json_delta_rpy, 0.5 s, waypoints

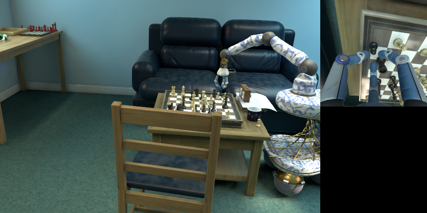R 558 -307 129, 0 1 -100, 37 93 1, 25, tips 0 -21 147, 18 10 147, -18 10 147. Base. Camera 834 2009 839, 8 -93 -36, -99 -10 3

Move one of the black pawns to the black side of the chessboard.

{"arm": {"position": {"x": -0.4, "y": -0.1, "z": -21.6}, "rotation": {"roll": -0.2, "pitch": 0.0, "yaw": 0.0}, "thumb": {"thumb_x": 0.0, "thumb_y": 0.3, "thumb_z": 0.0}, "index": {"index_x": -1.0, "index_y": -0.4, "index_z": 0.0}, "middle": {"middle_x": -0.1, "middle_y": 0.1, "middle_z": 0.0}}}
